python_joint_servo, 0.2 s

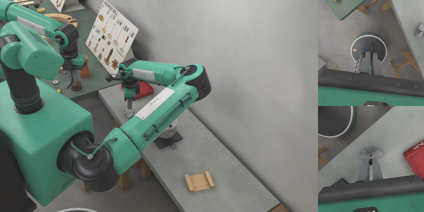R joints 106 10 -113 98 -76 68 -50, 521 42 936, -1 1 -100, 74 67 0, 8. L joints 132 55 -111 138 -63 83 103, 362 213 1087, -1 0 -100, 44 -90 -1, 4. Torso joints 614. Base. Camera -237 -661 1855, 61 43 -66, 61 -79 5
right.servo_j([1.855, 0.176, -1.975, 1.717, -1.320, 1.181, -0.874])
right.gripper.move(0.008)
left.servo_j([2.303, 0.953, -1.940, 2.401, -1.108, 1.453, 1.795])
left.gripper.move(0.004)
torso.move(0.614)
base.move(0.000, 0.000, 0.000)

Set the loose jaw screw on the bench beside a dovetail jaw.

right.servo_j([1.847, 0.172, -1.981, 1.715, -1.328, 1.175, -0.863])
right.gripper.move(0.000)
left.gripper.move(0.000)
